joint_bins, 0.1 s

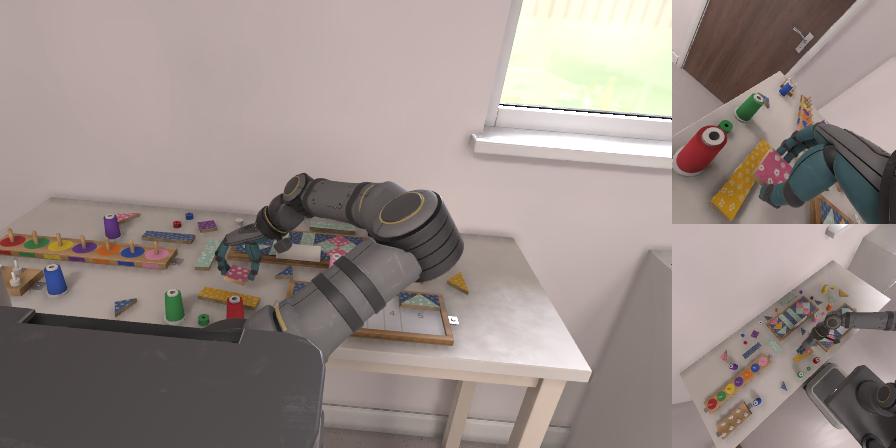R joints 69 57 84 113 -19 47 -67, 432 93 63, 2 11 -99, 14 98 11, 39, tips 13 12 105, 20 64 106, 5 64 105. Torso joints 452. Base. Camera -311 -109 567, 89 2 -46, 6 -100 7

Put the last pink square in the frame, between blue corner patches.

141 130 130 130 126 125 131 78 128 128 128 128 128 128 128 128 128 128 128 128 128
